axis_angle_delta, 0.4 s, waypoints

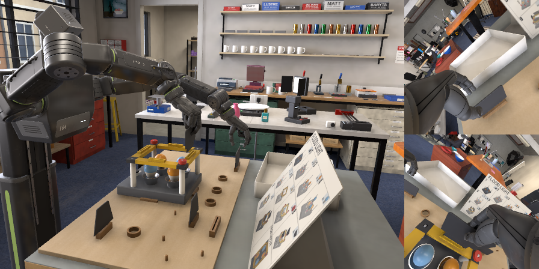R 595 -38 230, -1 6 -100, 99 -10 -1, 0, tips 12 33 105, 20 43 106, 5 45 105, -9 35 47, -18 35 43. L 720 239 121, 0 0 -100, -100 1 0, 34, tips 12 -16 104, 19 -63 106, 5 -63 106, -8 -34 55, -18 -33 50. Base. Camera 860 -964 476, -23 94 -26, 97 25 3

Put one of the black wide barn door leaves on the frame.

right position: 0.0 0.0 -0.2; rotation: 0.99 0.14 0.02 0.3; thumb: 0.2 1.4 -0.5; index: -0.2 -0.8 -0.3; middle: 0.0 -0.5 -0.2; ring: 0.0 0.0 0.0; little: 0.0 0.0 0.0
left position: -0.1 0.0 0.0; gripper: 3.5; thumb: 0.0 0.0 0.0; middle: 0.0 -0.1 0.0; ring: 0.0 0.0 0.0; little: 0.0 0.0 -0.1
base: 0.0 0.0 0.0
